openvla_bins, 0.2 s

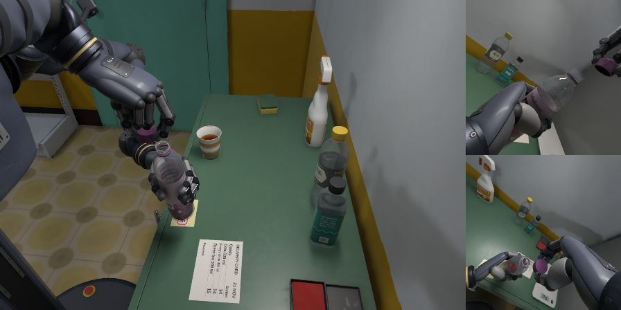R -143 -42 522, 1 76 65, 100 5 -7, 24, tips 14 27 124, 24 65 125, 6 65 125, -10 43 55, -22 42 51. L -121 77 622, 11 69 -71, -99 17 2, 24, tips 16 -28 122, 21 -70 124, 4 -63 123, -12 -66 121, -27 -75 109. Camera 1506, -2 -76 -65

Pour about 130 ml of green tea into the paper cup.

128 128 128 128 128 128 23 128 128 128 128 128 128 128 128 128 128 128 128 128 128 128 122 132 117 121 124 132 25 128 128 128 128 128 128 128 128 128 128 128 128 128 128 128
